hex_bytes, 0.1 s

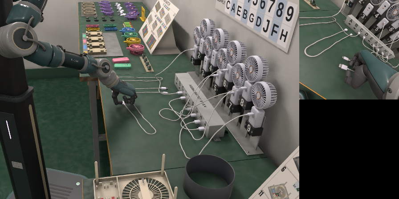R -77 664 1080, -2 100 7, 95 0 32, 6, tips 18 31 106, 18 62 108, 7 43 74, -10 40 66, -22 39 59. Base. Camera 1470, 2 51 86, 100 -4 0

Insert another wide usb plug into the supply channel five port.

7F680D816800800800EF8800800800800800800800800800800800800800800800800800800
